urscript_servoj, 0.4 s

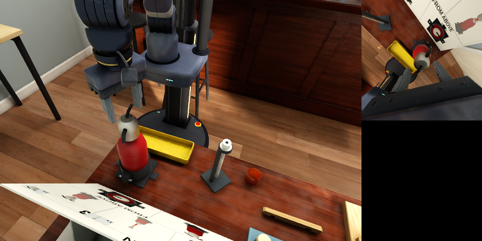R joints -16 43 53 0 83 129, 599 158 256, 1 1 -100, 92 -38 0, 61. Torso joints 510. Camera 893 398 590, -67 -23 -71, -36 93 4
servoj([-0.2827, 0.7585, 0.9310, 0.0052, 1.4423, 2.2472])
rq_move(114)
set_torso([0.510])

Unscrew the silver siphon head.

servoj([-0.2857, 0.7966, 1.0062, -0.0005, 1.3302, 2.8117])
